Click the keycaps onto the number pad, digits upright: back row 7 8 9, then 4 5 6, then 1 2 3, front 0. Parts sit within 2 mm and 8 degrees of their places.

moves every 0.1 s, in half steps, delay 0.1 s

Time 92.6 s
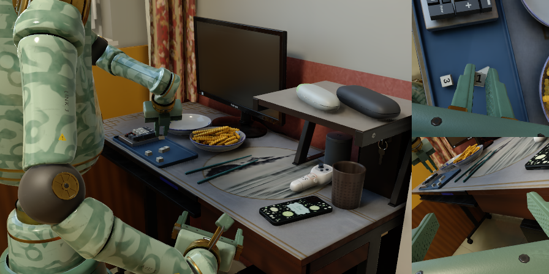C520 R501632475514510599595528484110e443577406 L462628607490586550598500519015e412565621

L464498538500542500500
L464500538500540500500
L464498538500540500500
L464500538500540500500
L464498538500542500500
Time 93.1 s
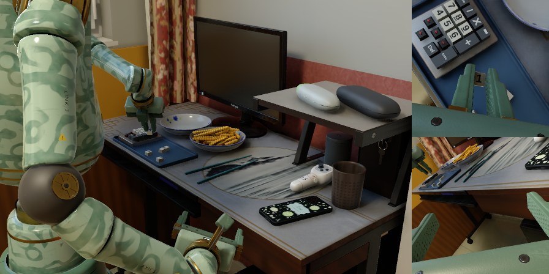C520 R501632475514510599595528484110e443577406 L453628617509586550598500483015e396556631

L464500538500542500500
L462498538500542500500
L462500538500540500500
L462500538499540502500
L464502538500540500500
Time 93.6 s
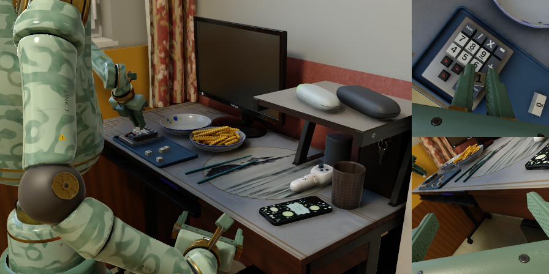C520 R501632475514510599595528484110e443577406 L443628627527586544585500448015e380542638

L467504533500542500500
L471506528500540500500
L480506519500534500500
L488504512500526500500
L493502506500514500500
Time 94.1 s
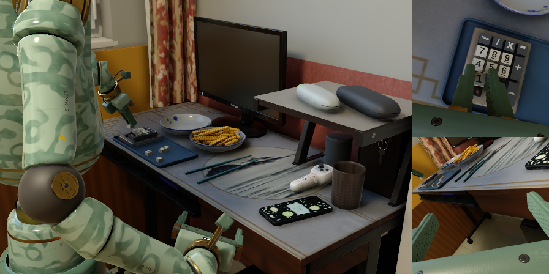C520 R501632475514510599595528484110e443577406 L436629634540586533563500422015e370530639

L497502501
hold
hold
L503508499
L503518499498500499500
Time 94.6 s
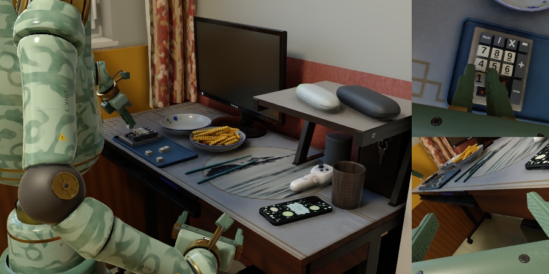C520 R501632475514510599595528484110e443577406 L436630635541586531560500420015e369529639

L502520501
L502514501
L500508500
L500504500500500500510
L500502500500500500507
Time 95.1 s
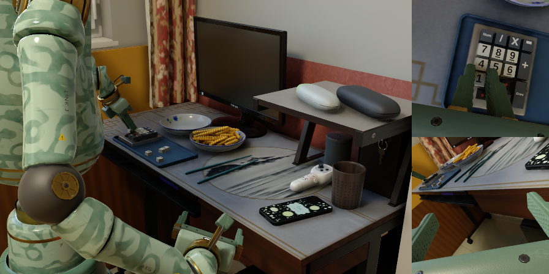C520 R501632475514510599595528484110e443577406 L436634635541586530560499420015e370532639

hold
hold
hold
L500494500
L500492500500500500478
hold
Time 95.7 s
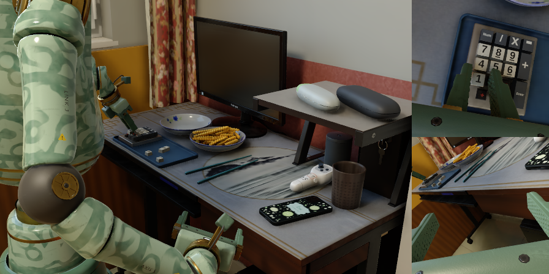C520 R501632475514510599595528484110e443577406 L436633635541586530560499420008e370532639

L500496500
L500498500
L500500500
L500506500
L500514500
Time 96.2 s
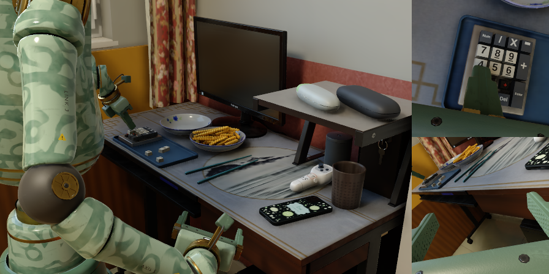C520 R501632475514510599595528484110e443577406 L436633635541586530560499420000e370531639

L500524500
L498530499
L498536499
L498542499
L498542499496500505500
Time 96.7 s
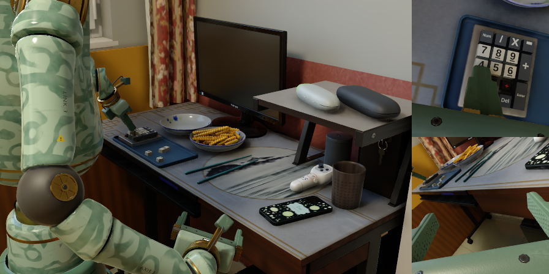C520 R501632474514509599595527484110e443577406 L437634635542585532560500420000e371533638

hold
hold
L498546499
L498548499
R502500505 L502504505500500500510
L502504505499500502505
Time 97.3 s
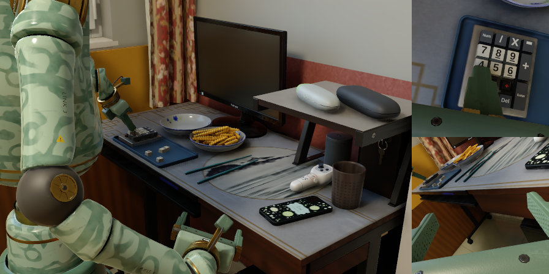C520 R501632474514509599595527484110e443577406 L437634635542584533560501420000e371533638

hold
hold
hold
L499500502499500497526
L500494500498500495500
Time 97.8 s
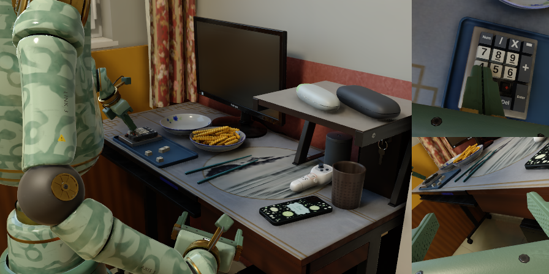C520 R501632475514509599595528484110e443577406 L437634635542585533560501420000e371533638

L509488486500502496500
L519482469503502495500
L529484447504502495500
L539490432504502495500
L546496420503502493500
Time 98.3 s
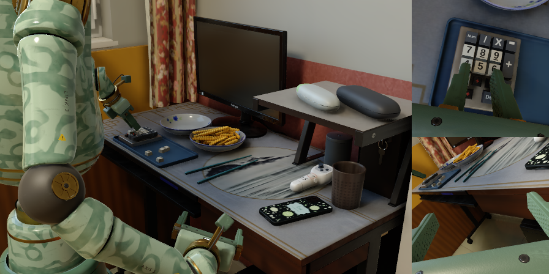C520 R501632475514510599595528484110e443577406 L440631629546582533559500419026e371534638

L550500413503502493500
L551502411504502495500
L553500412504502495500
L553502412503502495500
L550504413503502493500e554570461
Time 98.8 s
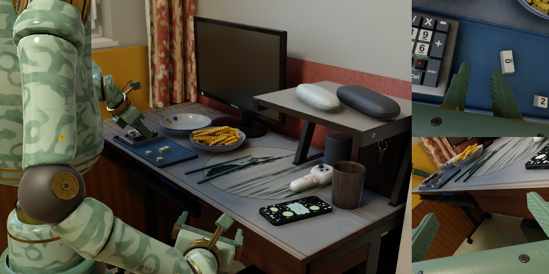C520 R501632475514510599595528484110e443577406 L453631608551579535557500418026e381551634

L545508419505502494500
L540510428504502495500
L528512449502502496500
L517508468502502496500
L507504486
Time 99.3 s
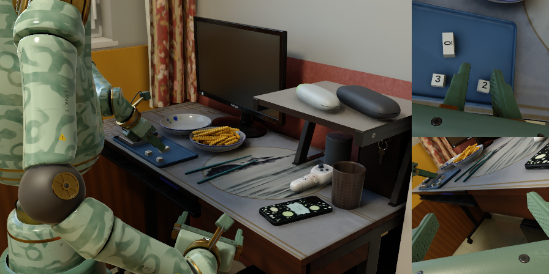C520 R501632475514510599595528484110e443577406 L464633588555575537556500417026e393567623

hold
hold
hold
L497516501
L496528498
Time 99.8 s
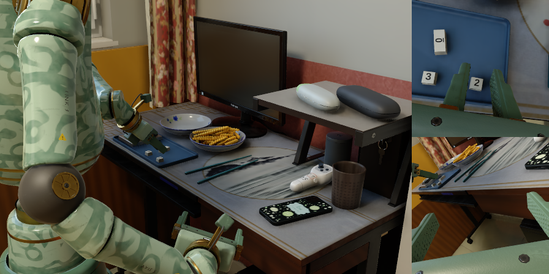C520 R501632475514510599595528484110e443577406 L465633587556574537555500417026e394569622

L496528498
L498520499
L500512500
L500506500
hold
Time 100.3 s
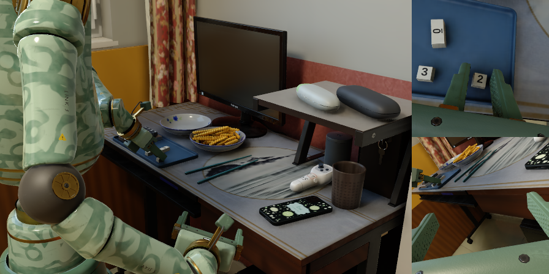C520 R501632475514510599595528484110e443577406 L465639586556574537556500417026e394570620

hold
L500500500500500500474
hold
hold
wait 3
L500482500
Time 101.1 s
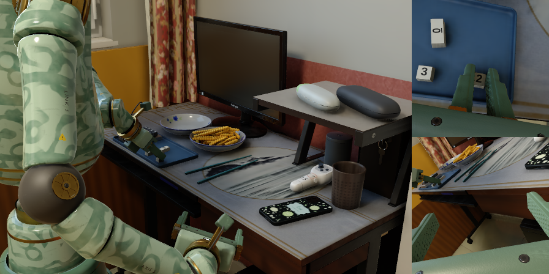C520 R501632475514510599595528484110e443577406 L465639586556574537556500417015e394570620

L497464501500498500500
L492454512
L485456528
L473466547501498498500
L464478563
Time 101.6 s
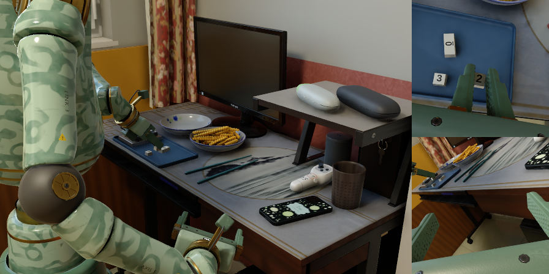C520 R501632475514510599595528484110e443577406 L462630590555574537556500417015e391567624

L457488573500498500500
L454494580500498500500
L453498582500496500500
L453500582
L453502582
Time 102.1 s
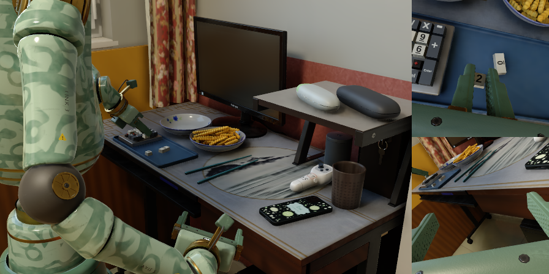C520 R501632475514510599595528484110e443577406 L451628610555574539558499419015e379551633

L454502580502498501500
L456504574
L461506564500498500500
L472506544500498500500
L483504527
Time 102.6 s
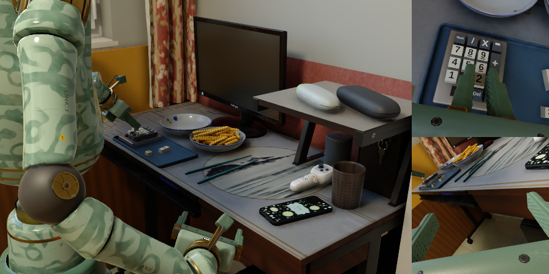C520 R501632475514510599595528484110e443577406 L440629629554574540560500420015e370537637

L491502514500498500500
hold
hold
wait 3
L503500499
hold
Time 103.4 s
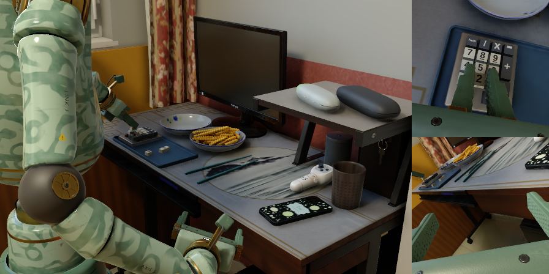C520 R501632475514510599595528484110e443577406 L439630631554574540560500420015e369535637

hold
hold
L498508499
L498516499
L500516500501502503500
L500512500
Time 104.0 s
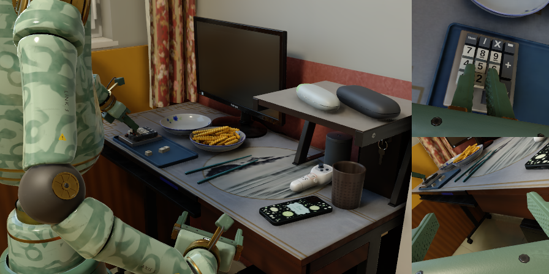C520 R501632475514510599595528484110e443577406 L439632631554574540560500420015e370537637

L501506498500500500500
L498504499500500500510
L499500502500500500507
L500500500
hold
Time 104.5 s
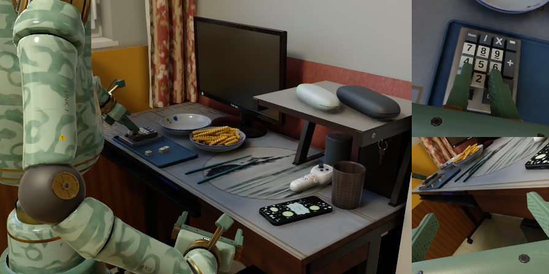C520 R501632475514510599595528484110e443577406 L439634631553575540560500420022e370538637

hold
L500496500
L500492500500500500478
L500492500
hold
hold
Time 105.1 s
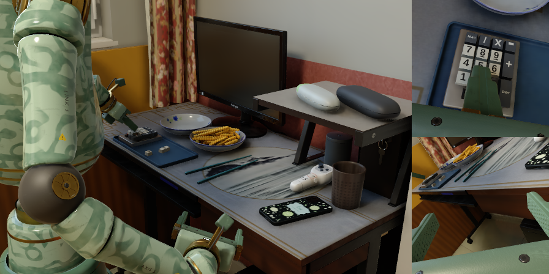C520 R501632475514510599595528484110e443577406 L439632631553575540560500420000e370537637

hold
L500506500
L498514499
L498522499
L498528499
L497534501e514518498
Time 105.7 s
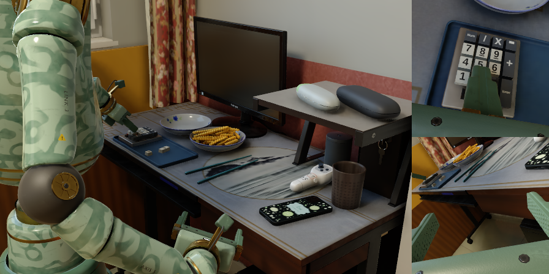C520 R501632475514509599595528484110e443577406 L439634631554574541560500420000e371539637

L497536501
L497538501
hold
hold
L497512501
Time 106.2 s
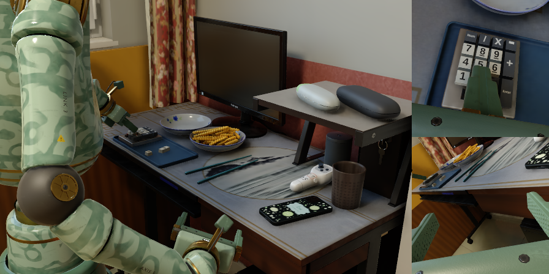C520 R501632475514509599595528484110e443577407 L439634631555572542560501420000e371539637

L499490497493498506526
L507480486
L515476467499498502500
L526484444499498502500
L537492427
